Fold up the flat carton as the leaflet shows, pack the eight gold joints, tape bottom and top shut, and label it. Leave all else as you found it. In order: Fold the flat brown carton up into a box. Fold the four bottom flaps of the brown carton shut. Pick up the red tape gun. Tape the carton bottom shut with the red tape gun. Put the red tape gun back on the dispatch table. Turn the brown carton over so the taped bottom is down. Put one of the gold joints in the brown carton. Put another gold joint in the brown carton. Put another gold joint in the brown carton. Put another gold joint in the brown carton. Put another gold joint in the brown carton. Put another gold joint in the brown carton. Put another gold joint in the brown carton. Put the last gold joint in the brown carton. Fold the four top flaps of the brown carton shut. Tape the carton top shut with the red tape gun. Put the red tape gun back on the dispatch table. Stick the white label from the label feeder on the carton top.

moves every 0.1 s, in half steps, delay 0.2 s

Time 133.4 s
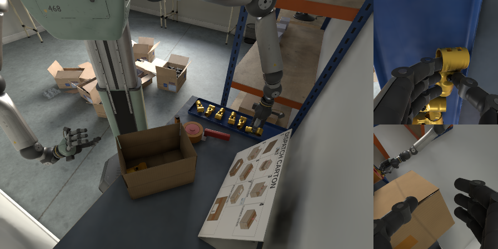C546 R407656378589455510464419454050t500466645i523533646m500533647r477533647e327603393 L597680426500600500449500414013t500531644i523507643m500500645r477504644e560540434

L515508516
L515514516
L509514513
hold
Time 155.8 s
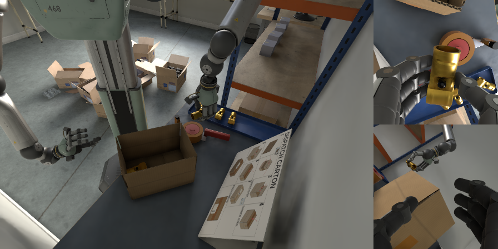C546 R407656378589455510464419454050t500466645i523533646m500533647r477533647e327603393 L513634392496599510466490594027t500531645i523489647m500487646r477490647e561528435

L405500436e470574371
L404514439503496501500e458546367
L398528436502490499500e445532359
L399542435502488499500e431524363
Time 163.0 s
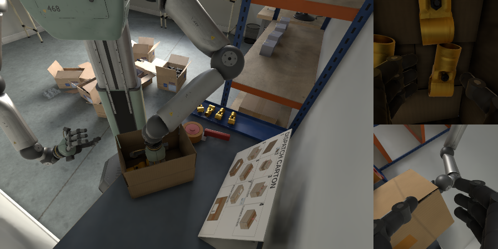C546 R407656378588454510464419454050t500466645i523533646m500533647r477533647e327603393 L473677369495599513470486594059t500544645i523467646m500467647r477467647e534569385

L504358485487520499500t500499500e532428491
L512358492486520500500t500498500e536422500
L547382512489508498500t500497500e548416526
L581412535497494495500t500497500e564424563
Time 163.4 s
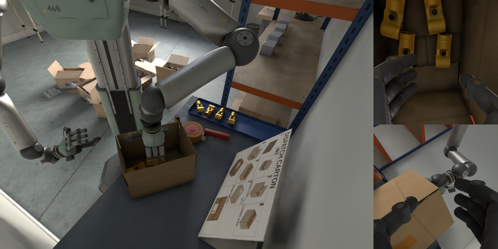C546 R407656378588454510464419454050t500466645i523533646m500533647r477533647e327603393 L475650365496600504481495598059t500543645i523467646m500467647r477467647e542553385

L598438550501484497500t500497500e565440598
L606458559501482497500t500497500
L608480565501480497500t500497500
L605500567501478497500t500496500
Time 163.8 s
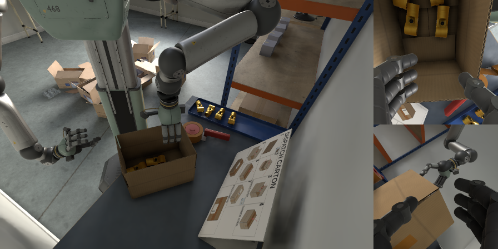C546 R407656378588454510464419454050t500466645i523533646m500533647r477533647e327603393 L498635377499600502471498596056t500540645i523467646m500467647r477467647e556539406

L603518568499476498500t500496500
L600534571498474497500t500496500
L594546572498474497500
L590554575499472498500
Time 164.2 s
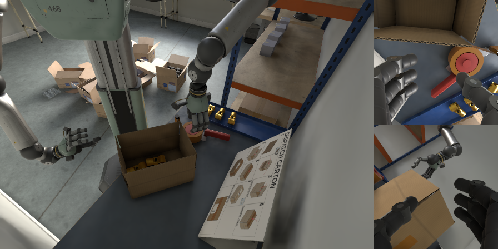C546 R407656378589455510464419454050t500466645i523533646m500533647r477533647e327603393 L521640392500600501454499589052t500536645i523467646m500467647r477467647e561530436

L586558575499470498500
L583562575499468498500
L579566575497468499500
L575566577497466499500e497498514
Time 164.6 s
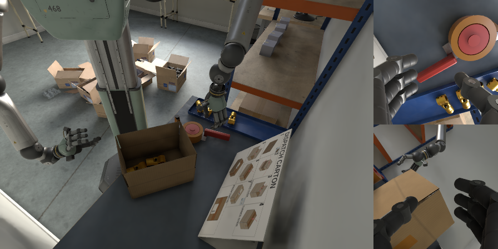C546 R407656378589455510464419454050t500466645i523533646m500533647r477533647e327603393 L538652407501600501437499578051t500535645i523467646m500467647r477467647e559523450

L572564580498464501500e500506507
L571564582498462501500
L571558585499460498500
Re500502500 L571554592499456498500e508520461
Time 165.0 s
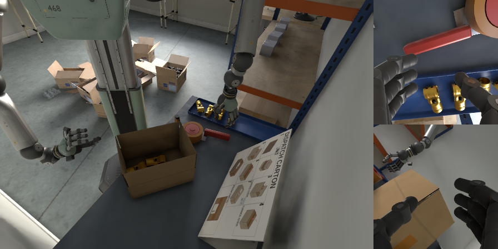C546 R407656378589455510464419454050t500466645i523533646m500533647r477533647e327603393 L557669427500600501416500554051t500535645i523467646m500467647r477467647e559524451

L569544596500452500500e509524456
L560534594500456500500e505532468
L533516550497474499500e502520484
L508504519e499508496
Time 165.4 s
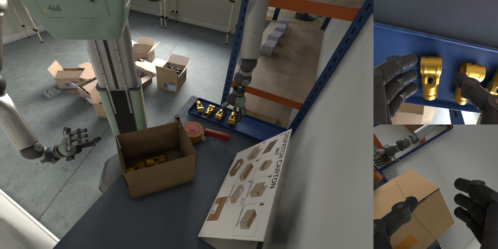C546 R407656378589455510464419454050t500466645i523533646m500533647r477533647e327603393 L570677445500600501404500527051t500535645i523467646m500467647r477467647e560529443

Le502502496
hold
hold
hold
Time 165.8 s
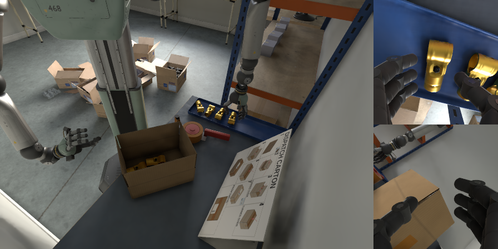C546 R407656378589455510464419454050t500466645i523533646m500533647r477533647e327603393 L571678447500600500403500523051t500535645i523467646m500467647r477467647e560531442

L498522501500512500500t500498500i500501500m500502500r500502500
L497544502500520500500t500495500i500504500m500505500r500505500
L496540501500514500500m500505500r500505500
L498522501t500495500i500504500m500505500r500506500
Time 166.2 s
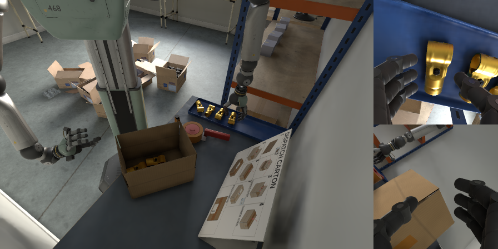C546 R407656378589455510464419454050t500466645i523533646m500533647r477533647e327603393 L571683447499600500405500531048t500534645i523468646m500468647r477469647e560536439

L497508502t500495500i500504500m500505500r500506500
Lt500495500i500504500m500505500r500506500
Lt500495500i500504500m500505500r500506500
Lt500495500i500504500m500505500r500506500
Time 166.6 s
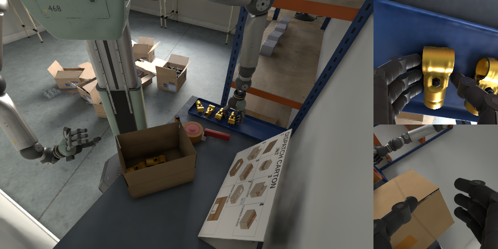C546 R407656378589455510464419454050t500466645i523533646m500533647r477533647e327603393 L571686447500600500405500532036t500528645i523473646m500474647r477476647e560539437

Lt500495500i500504501m500505500r500506500
Lt500500501i500504501m500505500r500501500
Lt500501500i500505500m500500499
Li500506499m500500499
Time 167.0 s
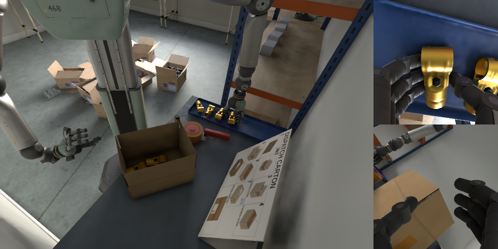C546 R407656378589455510464419454050t500466645i523533646m500533647r477533647e327603393 L571686447500600500405500532029t500525645i523477647m500478647r477480647e560539438

Li500506499
Li500505500
Lt500496499i500501500r500503499
Lt500487496i500503499m500505499r500507498
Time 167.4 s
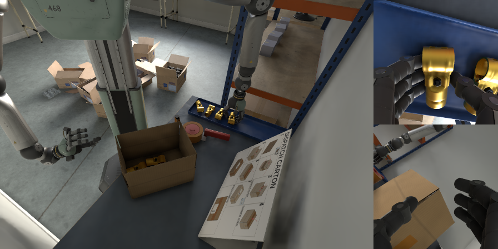C546 R407656378589455510464419454050t500466645i523533646m500533647r477533647e327603393 L570686447500600500405500532031t500527645i523483647m500478646r477480647e560539437

Lt500480493i500507497m500509498r500510497
Lt500478492i500510496m500510497r500512496
Li500511496m500510497
Li500512496m500511497r500513496
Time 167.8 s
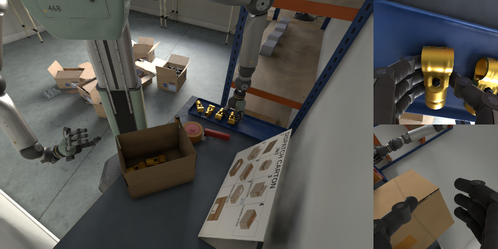C546 R407656378589455510464419454050t500466645i523533646m500533647r477533647e327603393 L570686447500600500405500532026t500523644i523482647m500479646r477480647e560539438

Li500512495
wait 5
L498490501
L498476501
L499452503
L493430497500504500500
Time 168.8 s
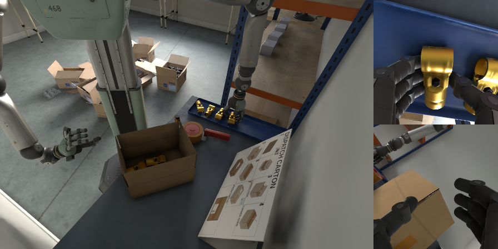C546 R407656378589455510464419454050t500466645i523533646m500533647r477533647e327603393 L570685447500600500405500532026t500523644i523482647m500479646r477481647e560537439

Re498500501 L469418475503528501500e497418535
L442418449504554502500
L430418438505566504500
L426420432503568505500
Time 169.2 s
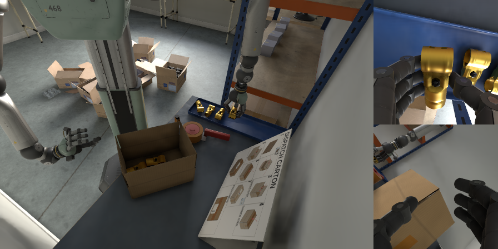C546 R407656378588455510464419454050t500466645i523533646m500533647r477533647e327603393 L566670443500600501411499546026t500523644i523482647m500479646r477481647e560520446

L421424432503568505500
L420430433503568505500
L420436433503570505500
L416440431503570505500
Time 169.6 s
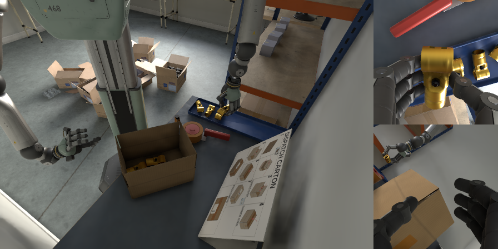C546 R407656378588454510464419454050t500466645i523533646m500533647r477533647e327603393 L548652426498600506452494587026t500523644i523482647m500479646r477481647e557510449

L412446429502568506500
L408452427502568506500
L409460428502564506500
L407466425502564506500
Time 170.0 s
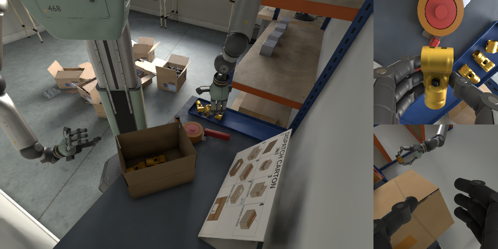C546 R407656378588454510464419454050t500466645i523533646m500533647r477533647e327603393 L531641412498600508496492600026t500523644i523482647m500479646r477481647e559513445

L406474423499562506500
L406482423498558504500
L419490436498546504500
L430496445497538502500e479570411
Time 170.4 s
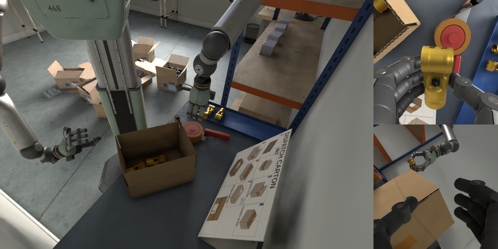C546 R407656378589455510464419454050t500466645i523533646m500533647r477533647e327603393 L511635394498600509544493590026t500523644i523482647m500479646r477481647e560535429

L434500450497534502500e473548405
L424506440497538502500t500481493i500513495m500512496r500513495e464534385
L412514429494544502500e449526368
L406520420493544500500e437514364
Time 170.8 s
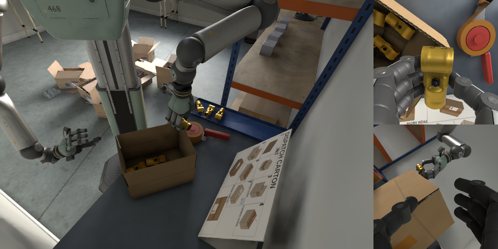C546 R407656378589455510464419454050t500466645i523533646m500533647r477533647e326603394 L495634381498600507568496573026t500523644i523482647m500479646r477481647e555547408

L409528424493542500500e428498373
L409536424493540500500e418484377
L418544430493536500500e413476390
L440568453494524499500e428504428
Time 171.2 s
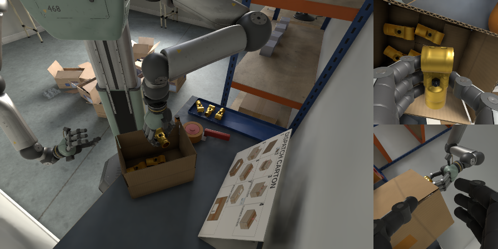C546 R407656378588455510464419454050t500466645i523533646m500533647r477533647e327603393 L476640363499600503589499546026t500523644i523482647m500480646r477481647e539547379

L468594481
L483606504
L491600511
L492584513
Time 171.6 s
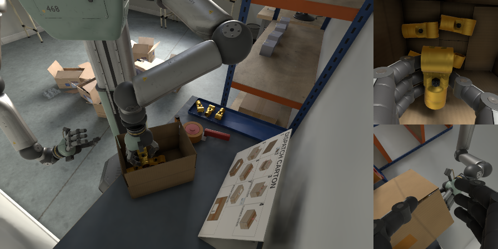C546 R406656378588454510464419454050t500466645i523533646m500533647r477533647e327603394 L464658353501600501594499533026t500523644i523482647m500480646r477481647e526554369

L493566512
L494544509
L497524507
L501510504498500501500
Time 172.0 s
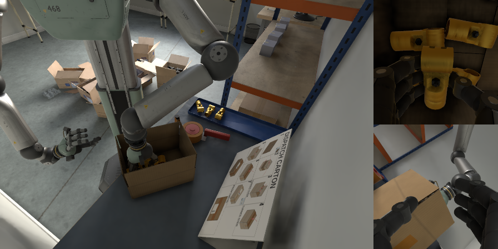C546 R407656378588455510464419454050t500466645i523533646m500533647r477533647e327603394 L462676355501600500594499533026t500523644i523482647m500480646r477481647e522563370

hold
hold
hold
Lt500490497i500508497m500507498r500507498
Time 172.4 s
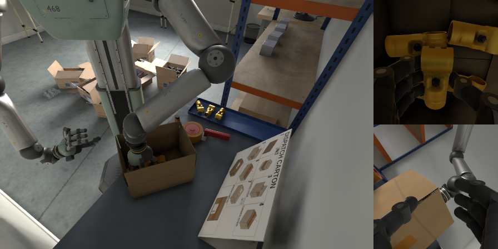C546 R407656378588454510464419454050t500466645i523533646m500533647r477533647e327603394 L463678356500600500594500533026t500523644i523482647m500480646r477481647e523564371

Lt500499500i500501500m500501500r500501500
Lt500501500i500499500m500499500r500499500
hold
Li500498500m500499500r500499500
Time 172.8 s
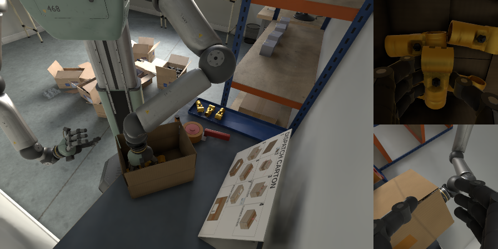C546 R407656378588454510464419454050t500466645i523533646m500533647r477533647e327603393 L463678356500600500594500533029t500525645i523482647m500478647r477480647e523564371

Lt500500499i500498500r500499500
Lt500504500i500495500m500496500r500495500
Lt500509500i500489500m500491500r500489499
Lt500511500i500488500m500490500r500488499
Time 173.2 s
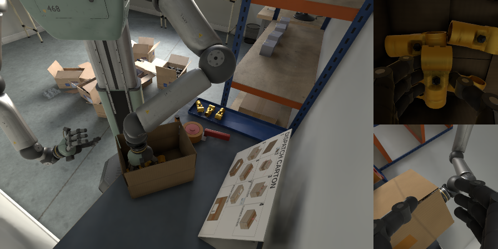C546 R407656378588454510464419454050t500466645i523533646m500533647r477533647e327603393 L463678356500600500594500533032t500526645i523479647m500476647r477478647e523564371

Lt500507500m500493500r500492500
Lt500503500i500495500
hold
hold
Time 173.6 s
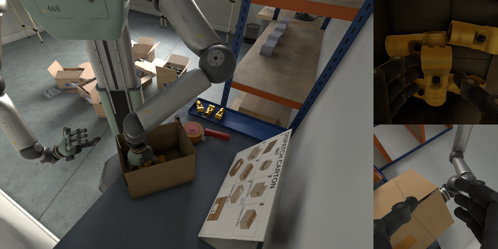C546 R407656378588454510464419454050t500466645i523533646m500533647r477533647e327603394 L463678356500600500594500533050t500535645i523467647m500467647r477467647e523564371

hold
L500488500
L500464500
L503438501
L508414502
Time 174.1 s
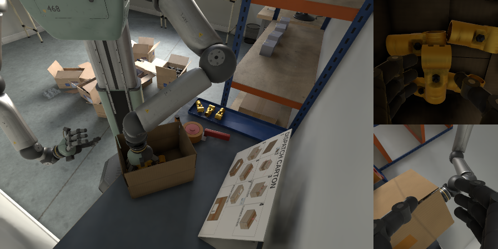C546 R407656378588454510464419454050t500466645i523533646m500533647r477533647e327603394 L463672355500600500594500533050t500535645i523467647m500467647r477467647e524563371

L517396503
L524384508e538432503
L538380506502510499500e541410504
L553378496502532499500e544390512
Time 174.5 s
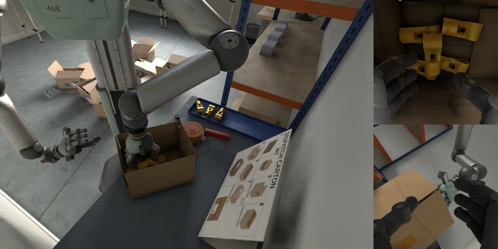C546 R407656378588454510464419454050t500466645i523533646m500533647r477533647e327603393 L467649356500600499595501532050t500535645i523467647m500467647r477467647e531551372

L550402493502538499500e538402518
L527450497502522499500e518446509
Le502484499
hold
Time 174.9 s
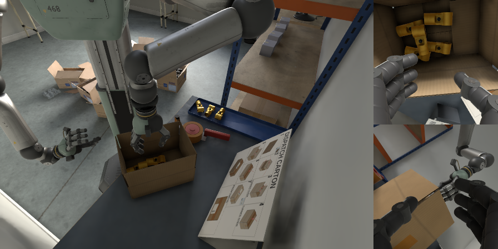C546 R407656378588454510464419454050t500466645i523533646m500533647r477533647e327603393 L475633355500600499599500513050t500535645i523467647m500467647r477467647e539532375

hold
hold
hold
B499499505
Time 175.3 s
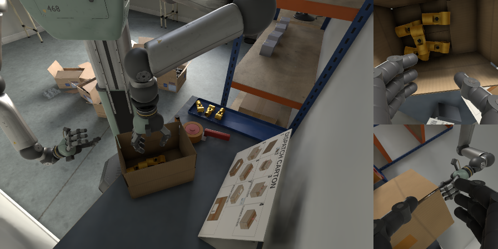C546 R407656378588454510464419454050t500466645i523533646m500533647r477533647e327603393 L475633355500600500599500513050t500535645i523467647m500467647r477467647e538532374

B498496514
B497492524
B496488534
B495485544
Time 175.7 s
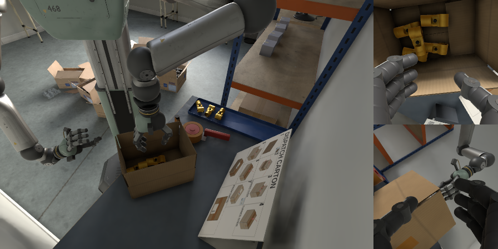C546 R408656378588455514466419452050t500466645i523533646m500533647r477533647e327603391 L477633358500600500599500517050t500535645i523467647m500467647r477467647e539532380

B494482552
B494480560
B493478566
B493477571
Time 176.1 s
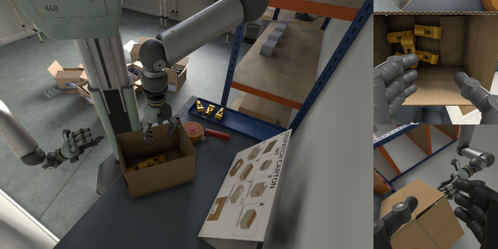C546 R411656380584455529475419447050t500466645i523533646m500533647r477533647e329603380 L483633372500600500594500535050t500535645i523467647m500467647r477467647e540532402

B492475576
B492474577
B492474579
B492474579
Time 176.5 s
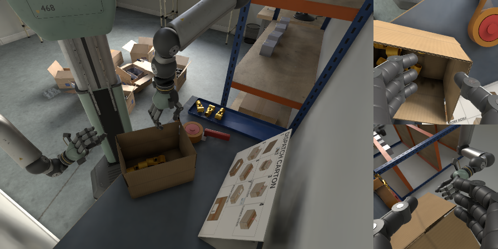C546 R415656384575455548488419443050t500466645i523533646m500533647r477533647e335603364 L486633392500600500583500555050t500535645i523467647m500467647r477467647e536532434

B492475576
B492476572
B493478568
B493480562
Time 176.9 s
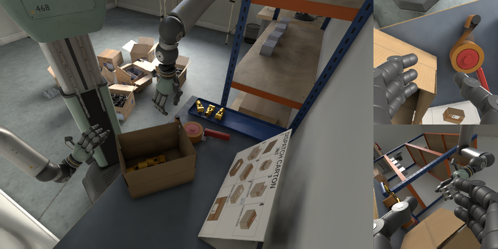C546 R417656387564454562500419441050t500466645i523533646m500533647r477533647e345603350 L485633410500600500570500571050t500535645i523467647m500467647r477467647e524532465

B494482555
B495484547
B496487538
B496491528
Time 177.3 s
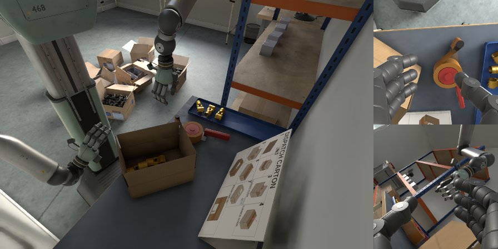C546 R419656390551454573511419442050t500466645i523533646m500533647r477533647e354603341 L482633426500600500556500583050t500535645i523467647m500467647r477467647e510532485

B498495518
hold
hold
hold
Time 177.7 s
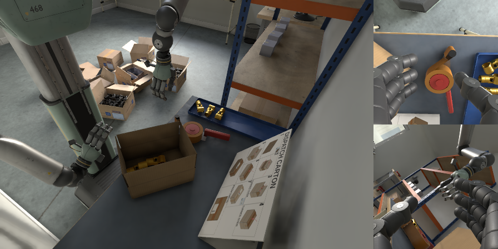C546 R419656391548454575513419443050t500466645i523533646m500533647r477533647e357603339 L480633430500600500552500585050t500535645i523467647m500467647r477467647e505532492

hold
hold
hold
R498508501e503510501 L498508501e501510497
